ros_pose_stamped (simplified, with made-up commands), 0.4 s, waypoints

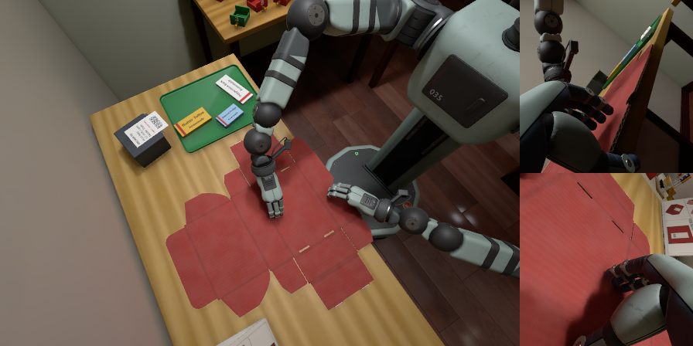R 578 -104 14, 1 2 -100, 30 96 2, 81, tips 13 -11 103, 18 89 104, 4 90 106, -11 90 102. L 412 1 4, 25 -50 -83, -35 75 -56, 50, tips 13 -8 104, 18 -70 105, 3 -71 105, -10 -71 102. Base. Camera 731 77 759, -20 -33 -92, -82 57 -3
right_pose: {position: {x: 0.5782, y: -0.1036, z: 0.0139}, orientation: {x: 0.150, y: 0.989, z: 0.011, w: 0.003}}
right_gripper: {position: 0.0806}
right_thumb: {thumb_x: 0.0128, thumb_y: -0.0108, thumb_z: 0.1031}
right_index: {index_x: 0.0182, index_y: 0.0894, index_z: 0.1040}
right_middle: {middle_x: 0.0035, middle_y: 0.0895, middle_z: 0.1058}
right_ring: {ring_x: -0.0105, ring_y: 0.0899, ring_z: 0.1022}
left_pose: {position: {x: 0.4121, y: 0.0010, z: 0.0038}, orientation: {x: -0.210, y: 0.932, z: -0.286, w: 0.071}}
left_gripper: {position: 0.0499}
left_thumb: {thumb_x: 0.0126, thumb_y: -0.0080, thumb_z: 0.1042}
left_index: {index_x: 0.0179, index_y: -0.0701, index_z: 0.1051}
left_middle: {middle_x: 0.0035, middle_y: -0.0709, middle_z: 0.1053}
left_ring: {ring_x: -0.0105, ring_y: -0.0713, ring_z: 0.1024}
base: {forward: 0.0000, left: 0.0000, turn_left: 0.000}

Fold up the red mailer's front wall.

right_pose: {position: {x: 0.5756, y: -0.1043, z: 0.0005}, orientation: {x: 0.147, y: 0.989, z: 0.001, w: -0.004}}
right_thumb: {thumb_x: 0.0129, thumb_y: -0.0110, thumb_z: 0.1031}
right_index: {index_x: 0.0188, index_y: 0.0891, index_z: 0.1042}
right_middle: {middle_x: 0.0053, middle_y: 0.0889, middle_z: 0.1064}
left_pose: {position: {x: 0.4332, y: -0.0051, z: 0.0580}, orientation: {x: -0.209, y: 0.932, z: -0.287, w: 0.071}}
left_gripper: {position: 0.0361}
left_thumb: {thumb_x: 0.0099, thumb_y: -0.0127, thumb_z: 0.1046}
left_index: {index_x: 0.0179, index_y: -0.0703, index_z: 0.1051}
left_middle: {middle_x: 0.0035, middle_y: -0.0708, middle_z: 0.1054}
left_ring: {ring_x: -0.0105, ring_y: -0.0711, ring_z: 0.1024}
